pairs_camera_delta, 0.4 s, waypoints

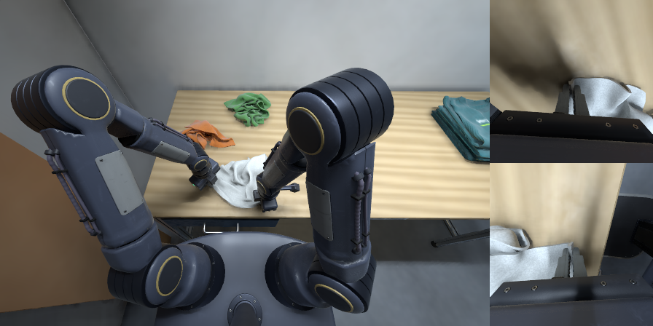R 73 150 718, -1 46 89, 16 88 -45, 5. L -139 84 760, 6 47 88, 60 -73 34, 6. Base. Head 0 57. Camera 1500, 0 -54 -84

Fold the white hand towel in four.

R: position x=+1 y=-5 z=-2 rotation rx=+0.0 ry=+0.1 rz=+1.1 grip=-5 | L: position x=-1 y=-3 z=-3 rotation rx=+0.1 ry=-0.8 rz=-1.3 grip=-1 | base forward=+0 left=+0 turn_left=+0.0
